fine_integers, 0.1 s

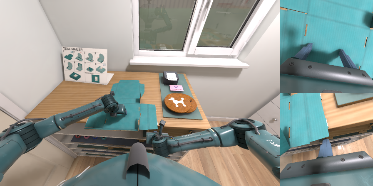R 389 -98 831, 64 -5 -77, -7 -100 1, 0. L 514 135 868, 37 -3 -93, -8 -100 0, 90. Base. Camera 110 -2 1423, 73 -1 -68, -1 -100 0
38925,-9777,83138,29187,-1016,10629,0,51367,13536,86750,30650,-1203,5933,8968,0,0,0

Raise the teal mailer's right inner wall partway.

39488,-8784,87767,29945,-1499,10796,0,51002,13699,85372,30612,-1193,5559,9000,7,-5,3
